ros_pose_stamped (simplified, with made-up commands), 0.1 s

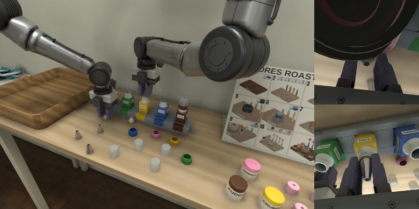R 207 24 125, 0 0 -100, -4 -100 0, 19. L 127 167 30, 0 0 -100, 0 -100 0, 28. Base. Camera -349 -199 422, 82 25 -51, 33 -94 6
right_pose: {position: {x: 0.2067, y: 0.0244, z: 0.1249}, orientation: {x: -1.000, y: 0.019, z: 0.001, w: 0.002}}
right_gripper: {position: 0.0185}
left_pose: {position: {x: 0.1266, y: 0.1670, z: 0.0296}, orientation: {x: -1.000, y: 0.000, z: -0.001, w: 0.001}}
left_gripper: {position: 0.0277}
base: {forward: 0.0000, left: 0.0000, turn_left: 0.000}

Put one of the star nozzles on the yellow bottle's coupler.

right_pose: {position: {x: 0.2060, y: 0.0244, z: 0.1225}, orientation: {x: -1.000, y: 0.019, z: 0.002, w: 0.002}}
right_gripper: {position: 0.0142}
left_pose: {position: {x: 0.1265, y: 0.1671, z: 0.0263}, orientation: {x: -1.000, y: 0.001, z: -0.001, w: 0.001}}
base: {forward: 0.0000, left: -0.0001, turn_left: 0.000}
